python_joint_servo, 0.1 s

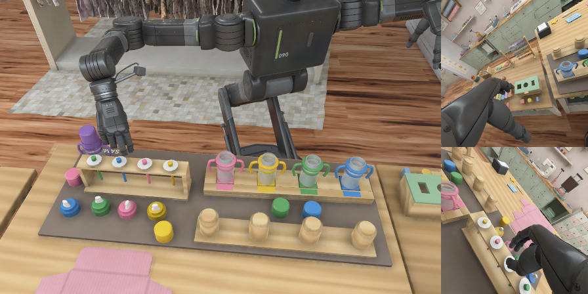R joints 101 114 -83 98 102 -66 -21, 307 -611 184, 0 0 -100, 100 5 1, 21, tips 15 29 124, 23 65 126, 6 65 126, -10 41 66, -21 39 60. L joints 117 63 -64 126 92 -104 62, 373 243 351, 0 0 -100, -100 0 0, 96, tips 15 12 123, 21 -106 124, 4 -106 125, -13 -107 122, -28 -104 102. Torso joints 232. Base. Camera 1029 -556 855, -67 20 -71, 30 95 -1
right.servo_j([1.758, 1.990, -1.457, 1.713, 1.781, -1.155, -0.358])
right.gripper.move(0.021)
right.move_thumb(0.015, 0.029, 0.124)
right.move_index(0.023, 0.065, 0.126)
right.move_middle(0.006, 0.065, 0.126)
right.move_ring(-0.010, 0.041, 0.066)
right.move_little(-0.021, 0.039, 0.060)
left.servo_j([2.045, 1.107, -1.124, 2.206, 1.597, -1.808, 1.076])
left.gripper.move(0.096)
left.move_thumb(0.015, 0.012, 0.123)
left.move_index(0.021, -0.106, 0.124)
left.move_middle(0.004, -0.106, 0.125)
left.move_ring(-0.013, -0.107, 0.122)
left.move_little(-0.028, -0.104, 0.102)
torso.move(0.232)
base.move(0.000, 0.000, 0.000)

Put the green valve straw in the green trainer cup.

right.servo_j([1.813, 1.964, -1.496, 1.510, 1.822, -1.212, -0.544])
right.move_index(0.024, 0.065, 0.126)
right.move_little(-0.021, 0.039, 0.059)
left.servo_j([2.036, 1.112, -1.132, 2.212, 1.590, -1.798, 1.076])
torso.move(0.235)
